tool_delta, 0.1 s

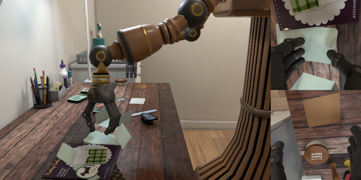R -21 295 1476, 0 100 0, -7 0 -100, 126, tips 0 -75 145, 23 74 147, 0 74 147, -23 74 147. L -117 336 759, -2 98 -21, -96 5 29, 44, tips 0 31 145, 23 -30 147, 0 -30 147, -23 -30 147. Camera 372, 0 26 96, 100 1 0

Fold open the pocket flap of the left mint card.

R500500500 L499485505500500500499t500500501i500500500m500500500r500500500
